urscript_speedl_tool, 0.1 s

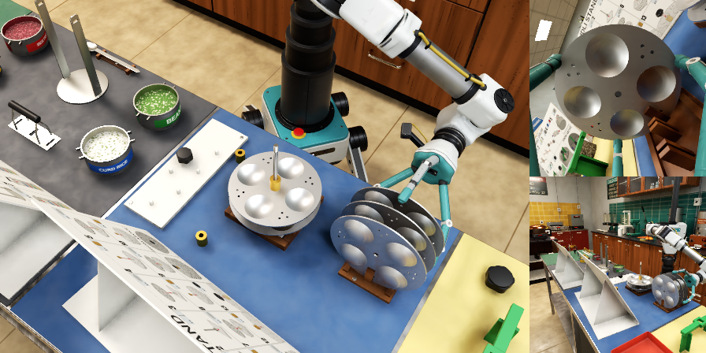R 214 786 506, -57 2 -82, 1 100 2, 161, tips 0 -88 200, 75 44 200, -75 43 200. Base. Camera 879, 0 79 62, 100 0 0

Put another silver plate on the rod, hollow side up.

speedl(in_tool([0.002, -0.129, -0.006, 0.00, 0.00, 0.00]), a=5)
rq_move(41)
set_thumb([0.000, 0.000, 0.000])
set_index([0.000, 0.000, 0.000])
set_middle([0.000, 0.000, 0.000])
set_base([0.000, 0.000, 0.00])
